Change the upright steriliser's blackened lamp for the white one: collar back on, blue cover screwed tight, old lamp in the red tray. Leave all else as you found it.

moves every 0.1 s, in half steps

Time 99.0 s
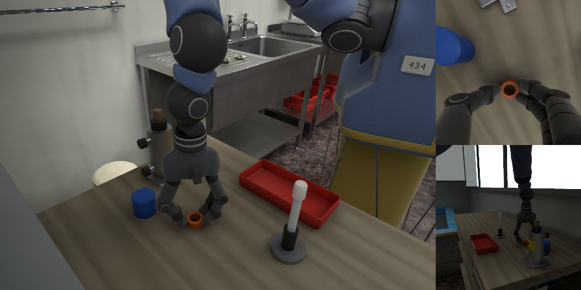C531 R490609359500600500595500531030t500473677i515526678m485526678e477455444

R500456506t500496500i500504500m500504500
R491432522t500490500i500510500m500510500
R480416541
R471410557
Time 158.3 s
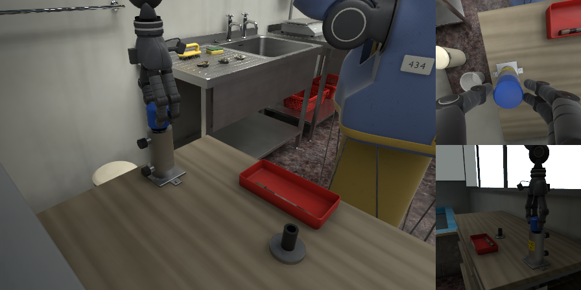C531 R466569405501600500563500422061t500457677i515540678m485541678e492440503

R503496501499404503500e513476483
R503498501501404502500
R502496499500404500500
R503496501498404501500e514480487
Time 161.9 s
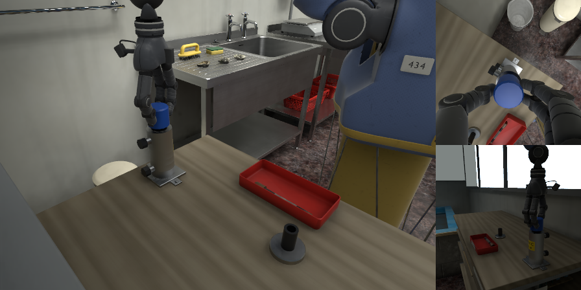C531 R466569405500600500535500594042t500466676i515531678m485531677e493438503

R503496503502598499500
R503496503502598499500
R503496503502598499500
R503496503502598499500e492512501
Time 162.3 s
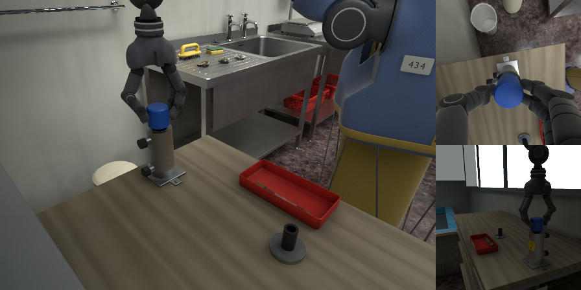C531 R466569405500600500589500546042t500466676i515531678m485531678e490444505

R503496503502594499500e497502497
R505496502502590499500
R505496502502590499500
R505496502500594500500
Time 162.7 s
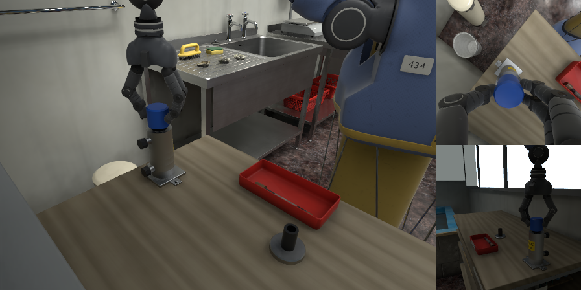C531 R466569405500600501598500479042t500466676i515531678m485531678e488446506

R505496502500598500500
R505494502501600497500
R505496502501598497500e485524505
R505496502500598500500
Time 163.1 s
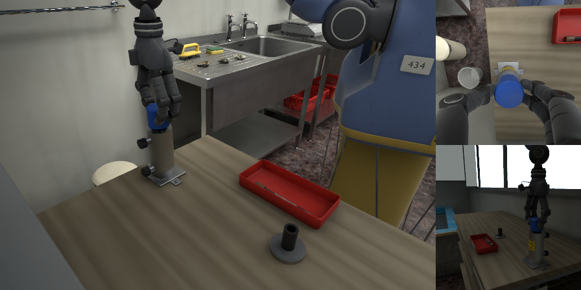C531 R466569405500600501558500419042t500467676i515532678m485532678e485451508

R505494502500598500500
R504496501499586498500e500502500
R504496501499566498500e512476492
R504494501500546500500
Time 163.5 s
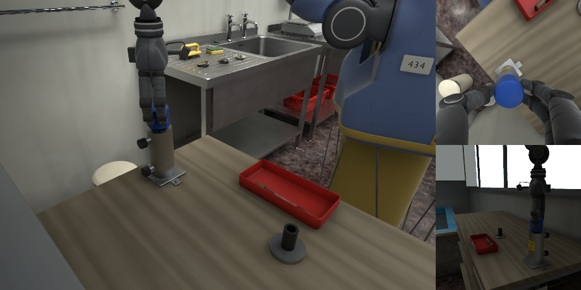C531 R466569405500600500504500400042t500467676i515532678m485532678e486451508

R504494501500534500500
R504496501500528500500
R504496501500526500500
R504494501500526500500
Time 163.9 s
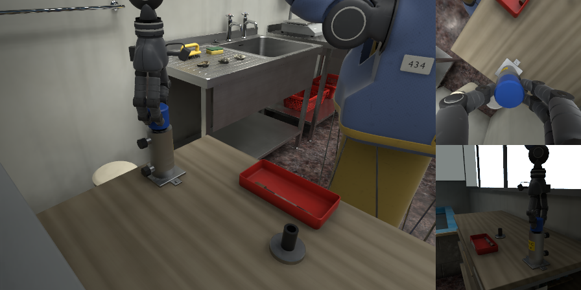C531 R466570405500600500483500401042t500467676i515532678m485532678e485452508

R504494501499528498500
R504496501499528498500
R503496501500528500500
R504494501500522500500e499502498
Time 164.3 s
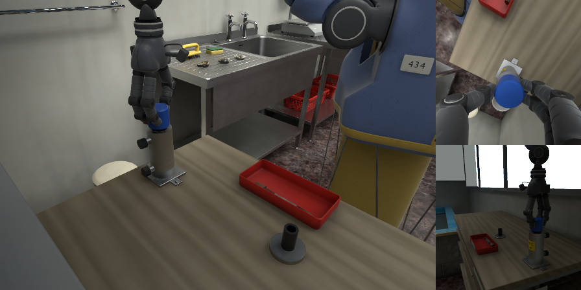C531 R466570405501600500465500406042t500467676i515531678m485532678e484454509

R502494499500516500500e505490496
R503498501500498500500e494510502
hold
hold
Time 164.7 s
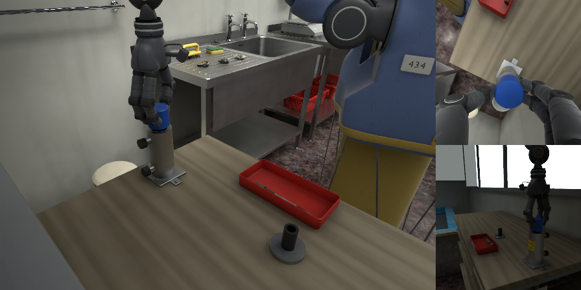C531 R466570405501600500466500406042t500467676i515531678m485532678e485454509

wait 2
Rt500517495i500486496m500486496
Rt500506499i500495499m500495499
Rt500499500i500501500m500501500
Rt500498500i500502500m500502500
Rt500497500i500503500m500503500
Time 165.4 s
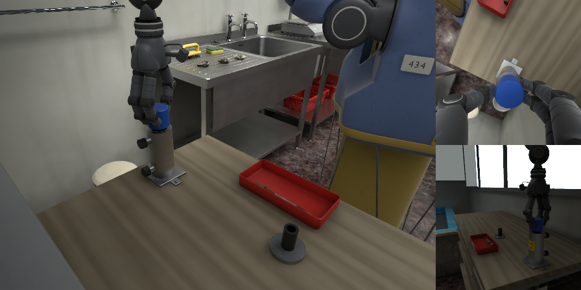C531 R466570405501600500465500406047t500464676i515534678m485535678e484454509

Rt500496500i500504500m500504500
Rt500490500i500511500m500510500
Rm500508500
Ri500506500
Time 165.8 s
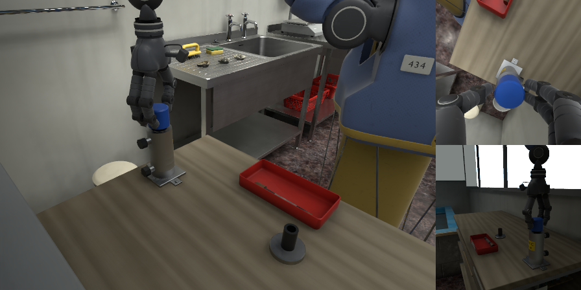C531 R466570405501600500465500406065t500455676i515544678m485543678e484454509

hold
R503492501
R503472501500496500500e520468495
R504446501500492500500e540434493
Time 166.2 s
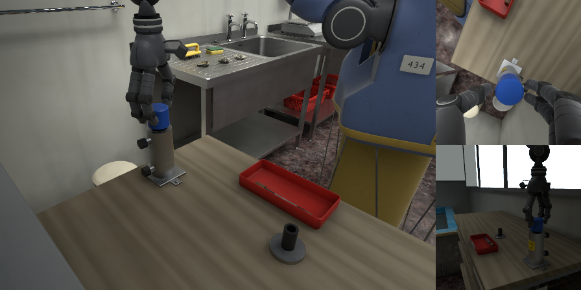C531 R466566405501600500467500406067t500454676i515544678m485544678e486451509

R511414502500488500500e549430500
R522398509500482500500e551440514
R546406524500474500500
R570428537500468500500
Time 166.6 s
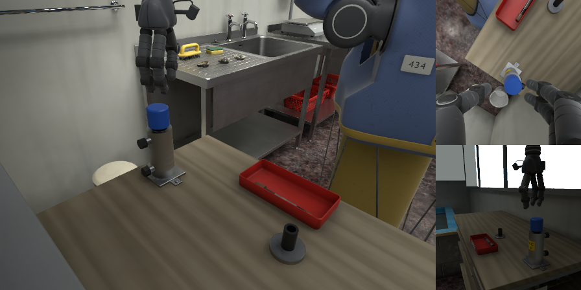C531 R473547408501600500482500402067t500454676i515544678m485544678e498436512

R567454536500474500500
R551472525500482500500
R527486512502490499500
R511496502
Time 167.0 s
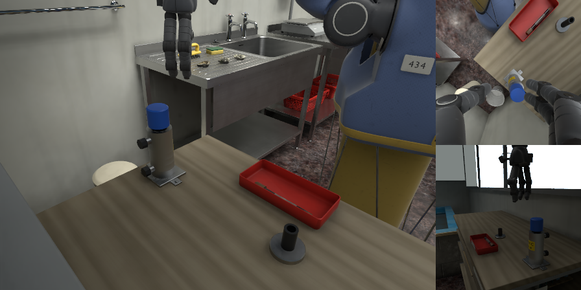C531 R482542413500600500494500400067t500454676i515544678m485544678e505433519

hold
R503498501499500498500
hold
hold
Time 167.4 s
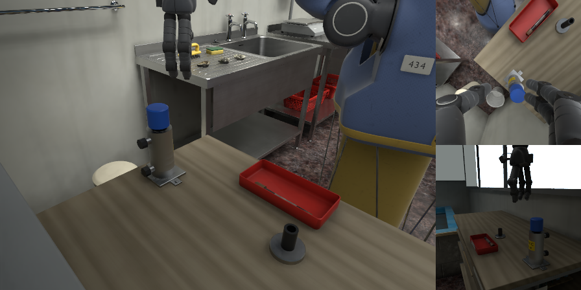C531 R482542413501600500494500400067t500454676i515544678m485544678e505434519

hold
hold
hold
hold
hold
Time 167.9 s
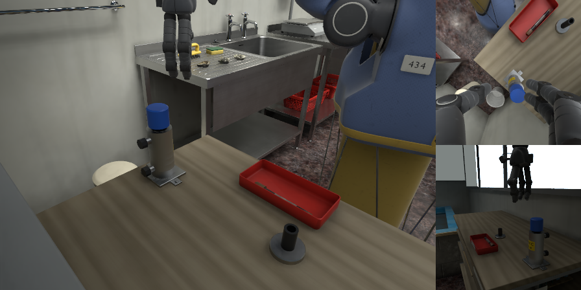C531 R482542413501600500494500400067t500454676i515544678m485544678e505433519

hold
hold
hold
hold
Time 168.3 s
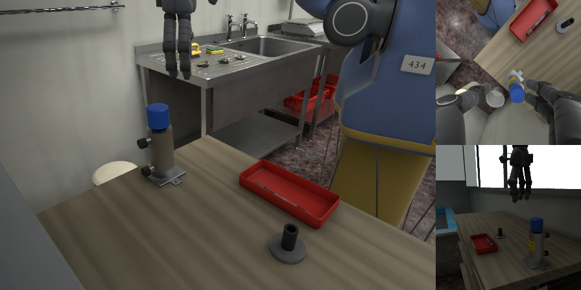C531 R482542413501600500494500400067t500454676i515544678m485544678e505433519

hold
hold
hold
hold
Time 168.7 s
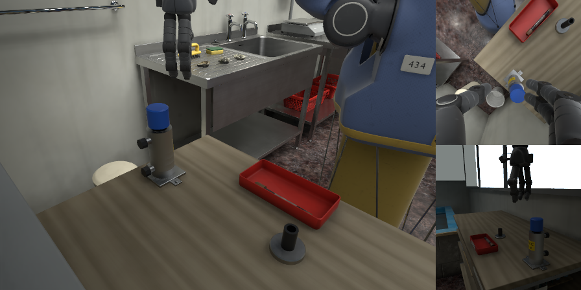C531 R482542413501600500494500400067t500454676i515544678m485544678e505433519

done
